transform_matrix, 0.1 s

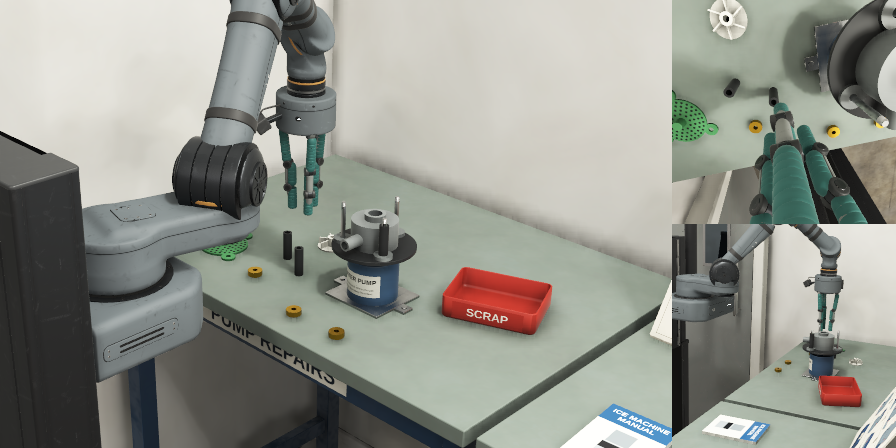R 552 146 144, 0 1 -100, 51 -86 -1, 28. Base. Camera -686 -1116 912, 66 63 -42, 70 -72 2
matrix: 0.858 0.514 0.002 0.552 0.514 -0.858 0.009 0.146 0.006 -0.006 -1.000 0.144; gripper: 0.028
base: 0.000 0.000 0.000

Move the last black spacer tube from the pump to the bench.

matrix: 0.867 0.499 -0.007 0.553 0.499 -0.867 0.001 0.109 -0.006 -0.004 -1.000 0.187
